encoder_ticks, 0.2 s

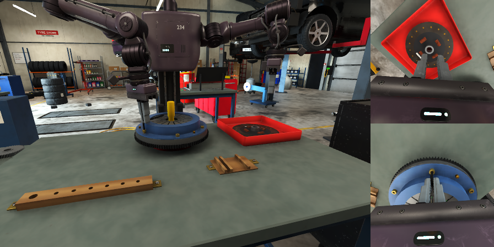R joints 103 40 -117 105 -67 8 30, 456 -159 969, -3 7 -100, -82 -57 -1, 5. L joints 124 70 -124 112 -83 9 0, 423 350 1046, 0 0 -100, 77 -63 0, 20. Torso joints 802. Base. Camera 1068 -154 1135, -93 21 -29, 22 98 -1
3223,2500,720,3246,1285,2143,2388,5,3454,2840,632,3322,1101,2153,2050,20,802,0,0,2048

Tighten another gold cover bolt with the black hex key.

3224,2492,719,3253,1281,2130,2396,0,3454,2841,632,3322,1101,2153,2050,20,802,0,0,2048
